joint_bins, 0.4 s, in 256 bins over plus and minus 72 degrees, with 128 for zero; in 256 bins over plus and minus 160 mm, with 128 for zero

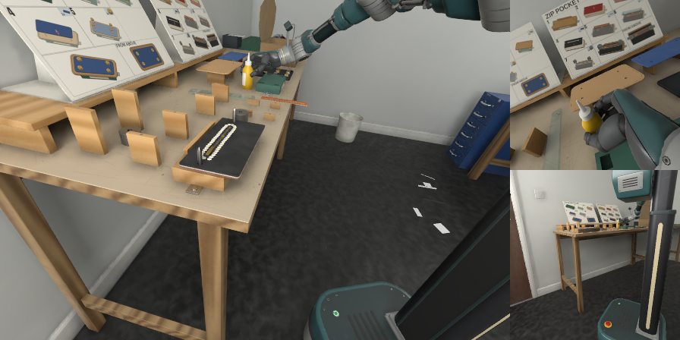R joints 44 92 -104 45 47 52 133, 364 -739 860, 70 50 -51, 58 -81 -1, 34, tips 14 21 124, 21 69 125, 4 70 125, -12 66 121, -28 66 109. Torso joints 631. Base. Camera 533 197 1075, -20 -80 -57, -98 19 8

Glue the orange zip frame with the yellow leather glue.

128 128 128 128 128 129 128 97 127 117 130 128 135 129 128 131 129 128 131 129 128 129 128 128 128 128 128
